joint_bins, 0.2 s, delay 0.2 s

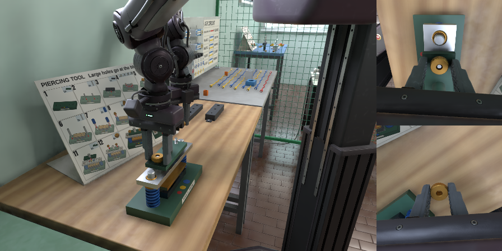R joints 81 51 -126 121 -53 -26 -145, 296 -205 106, 0 1 -100, -89 -45 0, 26. L joints 73 21 -103 96 -72 -18 38, 390 42 130, 0 0 -100, 81 -59 0, 37. Torso joints 890. Base. Camera 422 571 427, -17 -90 -39, -98 19 0

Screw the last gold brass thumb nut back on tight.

128 128 128 128 128 128 128 0 128 128 128 128 127 128 209 86 127 128 128 128
